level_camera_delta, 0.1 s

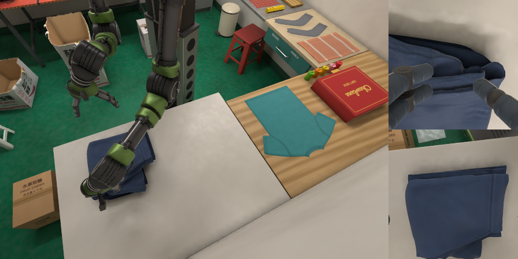R -360 608 435, 0 100 0, 91 0 41, 126, tips 0 -75 146, 12 74 147, -12 74 147. L -310 763 149, -8 99 6, -93 -5 -37, 40, tips 0 29 146, 12 -28 147, -12 -28 147. Base. Camera 865, 4 87 50, 100 -5 0

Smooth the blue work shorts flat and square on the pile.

R500500500t500501500i500499500m500499500 L498501501500500500495t500496499i500503499m500503500 B500500500
